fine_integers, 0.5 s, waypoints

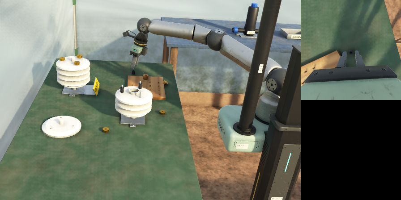R 492 590 53, 7 20 -98, 94 -34 0, 26. Base. Camera -1235 608 774, 88 -6 -47, -3 -100 6
49227,59000,5258,-24620,-17323,-2579,2579,0,0,0

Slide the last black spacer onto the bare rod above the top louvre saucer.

49299,59067,1729,-24619,-17323,-2575,2579,-11,2,0
